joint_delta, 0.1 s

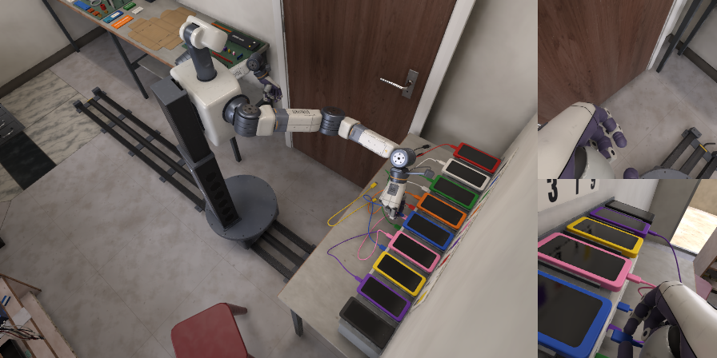R joints 70 22 81 66 -104 -74 94, 320 -793 919, 5 -37 -93, -98 -21 4, 3, tips 17 32 106, 19 55 108, 7 45 65, -10 42 57, -21 41 52. L joints 15 27 -27 126 52 -97 54, 365 63 841, -51 -44 -74, -86 21 46, 14, tips 17 -26 106, 17 -67 108, 7 -43 74, -10 -40 66, -21 -39 60. Torso joints 662. Base. Camera -317 -1032 2104, 26 48 -84, 79 -60 -10

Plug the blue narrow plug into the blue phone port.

R501506500493502500501497t500502499i501494496m500500500r500500500l500500500 L500500500500500500500501t500501501i500500500m500500500r500500500l501500499 B500500500
